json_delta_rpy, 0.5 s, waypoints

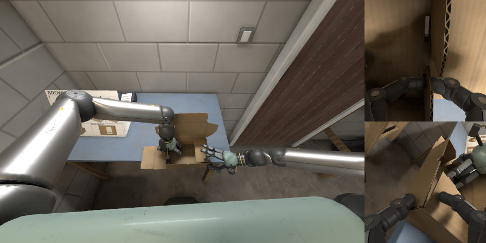R 341 -152 70, 11 87 -48, 58 33 75, 31, tips 0 -23 144, 23 93 137, 0 26 146, -23 92 138. L 440 65 19, -1 6 -100, 4 100 6, 0, tips 0 11 129, 23 -81 144, 0 -5 130, -23 -82 143. Base. Head -3 52. Camera 126 -4 707, 62 -3 -79, -5 -100 0

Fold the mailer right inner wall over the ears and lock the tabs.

{"right": {"position": {"x": 1.8, "y": 0.3, "z": -6.9}, "rotation": {"roll": -7.3, "pitch": 3.6, "yaw": -2.6}, "grip": 0.21, "thumb": {"thumb_x": 0.0, "thumb_y": 0.7, "thumb_z": -0.2}, "index": {"index_x": 0.0, "index_y": 2.6, "index_z": -2.7}, "middle": {"middle_x": 0.0, "middle_y": -3.9, "middle_z": -0.6}, "ring": {"ring_x": 0.0, "ring_y": 6.3, "ring_z": -4.9}}, "left": {"position": {"x": -2.1, "y": 0.5, "z": -12.7}, "rotation": {"roll": 4.4, "pitch": -0.1, "yaw": 0.5}, "thumb": {"thumb_x": 0.0, "thumb_y": -18.8, "thumb_z": -13.9}, "index": {"index_x": 0.0, "index_y": 2.5, "index_z": 0.9}, "middle": {"middle_x": 0.0, "middle_y": 27.8, "middle_z": -25.6}, "ring": {"ring_x": 0.0, "ring_y": 2.9, "ring_z": 1.2}}, "base": {"forward": 0.0, "left": -0.1, "turn_left": 0.0}, "head": {"pan": -0.2, "tilt": -0.1}}
